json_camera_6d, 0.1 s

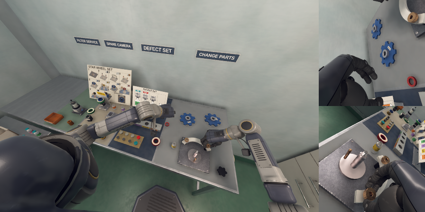R 292 237 634, -1 69 73, -98 -14 11, 18, tips 14 30 124, 24 63 125, 7 64 125, -10 40 65, -21 39 59. L 38 57 661, -8 15 99, -99 10 -9, 35, tips 15 -22 125, 24 -72 125, 7 -72 125, -10 -40 66, -21 -39 60. Base. Camera 1575, 0 -68 -73
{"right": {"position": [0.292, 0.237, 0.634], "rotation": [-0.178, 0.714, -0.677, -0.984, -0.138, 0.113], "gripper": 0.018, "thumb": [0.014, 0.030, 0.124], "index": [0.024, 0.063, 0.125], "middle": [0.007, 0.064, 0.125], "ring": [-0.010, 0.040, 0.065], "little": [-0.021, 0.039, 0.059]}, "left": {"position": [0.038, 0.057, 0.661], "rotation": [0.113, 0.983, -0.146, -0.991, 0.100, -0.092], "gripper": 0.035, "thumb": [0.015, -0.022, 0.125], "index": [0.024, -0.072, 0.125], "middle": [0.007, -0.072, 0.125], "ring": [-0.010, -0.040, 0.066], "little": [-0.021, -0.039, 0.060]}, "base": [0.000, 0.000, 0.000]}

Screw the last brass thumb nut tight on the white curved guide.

{"right": {"position": [0.292, 0.236, 0.634], "rotation": [-0.639, 0.562, -0.525, -0.769, -0.478, 0.425], "gripper": 0.002, "thumb": [0.018, 0.050, 0.117], "index": [0.022, 0.055, 0.122], "middle": [0.005, 0.055, 0.121], "ring": [-0.010, 0.040, 0.063], "little": [-0.021, 0.039, 0.056]}, "left": {"position": [0.038, 0.057, 0.660], "rotation": [0.113, 0.983, -0.146, -0.991, 0.100, -0.092], "gripper": 0.035, "thumb": [0.015, -0.022, 0.125], "index": [0.024, -0.072, 0.125], "middle": [0.007, -0.072, 0.125], "ring": [-0.010, -0.039, 0.065], "little": [-0.021, -0.039, 0.060]}, "base": [0.000, 0.000, 0.000]}
